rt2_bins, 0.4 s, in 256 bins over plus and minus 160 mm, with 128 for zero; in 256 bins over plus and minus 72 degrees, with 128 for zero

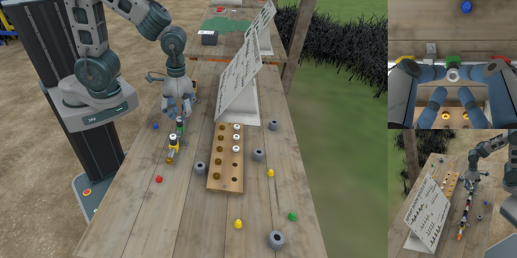R 388 244 106, 0 0 -100, 4 100 0, 31, tips 0 -25 157, 25 0 157, 0 25 157, -25 0 157. Base. Camera 943 -108 588, -61 46 -65, 61 79 -2

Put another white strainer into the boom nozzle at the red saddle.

0 187 152 136 128 128 128 206 128 128 128 128 128 128 128 128 128 128 128 128 128 128 128
